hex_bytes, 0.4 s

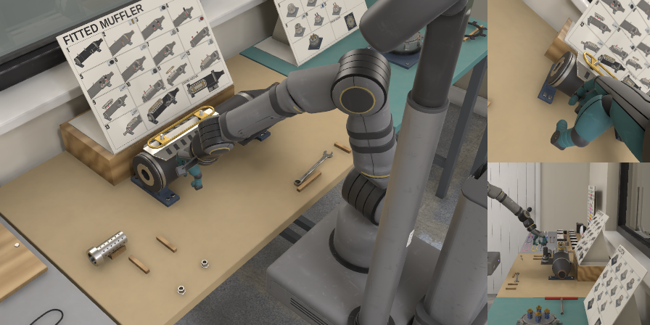R -121 896 964, -1 100 -5, -52 3 85, 18, tips 14 17 90, 14 59 91, 5 37 62. Base. Camera 1828, 0 66 75, 100 0 0

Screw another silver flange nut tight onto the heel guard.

90B431A3F7C47DD9BACD77FF80E7FE7FF831807800800800800800800
